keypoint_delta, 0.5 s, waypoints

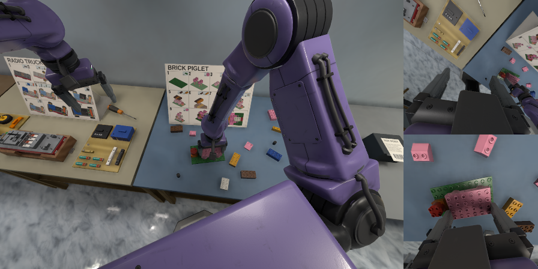R 44 638 320, 0 100 0, 99 0 12, 90. L -330 354 346, 0 100 0, 92 0 38, 94. Base. Camera 694, 0 84 54, 100 0 0

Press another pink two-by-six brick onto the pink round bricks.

R488482510496500499505500501 L500500500 B500500500
